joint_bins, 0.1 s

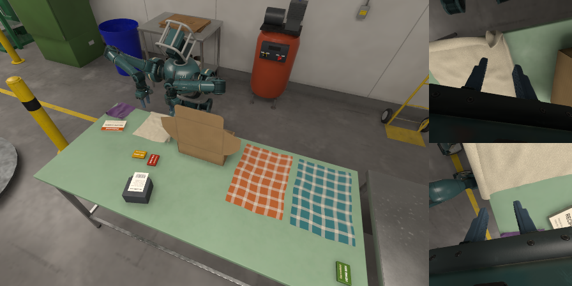R joints 135 38 -116 122 -58 77 162, 345 -129 928, 0 1 -100, 100 0 0, 44. L joints 122 33 -101 119 116 -84 -122, 342 91 927, 0 0 -100, 41 91 0, 44. Torso joints 245. Base. Camera 1314 737 1857, -64 -23 -74, -36 93 2

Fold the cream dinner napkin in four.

129 128 129 124 130 131 125 102 131 129 126 125 131 127 138 102 128 128 128 128
